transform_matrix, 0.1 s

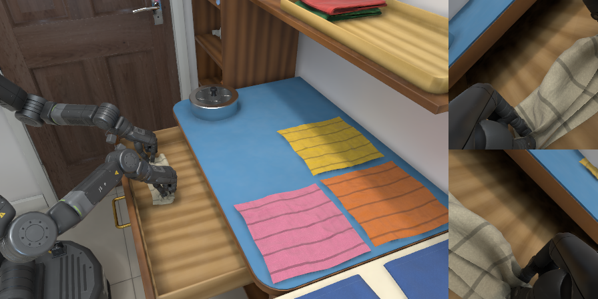R 558 -94 666, 5 1 -100, 98 19 5, 0, tips 15 39 126, 17 52 126, 6 45 63, -10 43 56, -22 42 51. L 538 98 666, 5 -1 -100, -98 19 -6, 0, tips 15 -39 125, 16 -53 126, 6 -45 63, -10 -43 56, -22 -42 51. Base. Camera 476 -942 1470, 25 75 -61, 94 -34 -3
right matrix: -0.188 0.981 0.049 0.558 0.982 0.188 0.010 -0.094 0.001 0.050 -0.999 0.666; gripper: 0.000; thumb: 0.015 0.039 0.126; index: 0.017 0.052 0.126; middle: 0.006 0.045 0.063; ring: -0.010 0.043 0.056; little: -0.022 0.042 0.051
left matrix: -0.195 -0.979 0.053 0.538 -0.981 0.195 -0.014 0.098 0.004 -0.055 -0.998 0.666; gripper: 0.000; thumb: 0.015 -0.039 0.125; index: 0.016 -0.053 0.126; middle: 0.006 -0.045 0.063; ring: -0.010 -0.043 0.056; little: -0.022 -0.042 0.051
base: 0.000 0.000 0.000

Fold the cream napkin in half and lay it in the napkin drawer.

right matrix: -0.188 0.981 0.049 0.560 0.982 0.188 0.010 -0.094 0.000 0.050 -0.999 0.664; thumb: 0.016 0.053 0.121; index: 0.018 0.041 0.122; ring: -0.010 0.043 0.055
left matrix: -0.195 -0.979 0.053 0.541 -0.981 0.195 -0.012 0.098 0.002 -0.054 -0.999 0.664; thumb: 0.016 -0.051 0.121; index: 0.018 -0.043 0.122; middle: 0.006 -0.044 0.063; ring: -0.011 -0.042 0.056
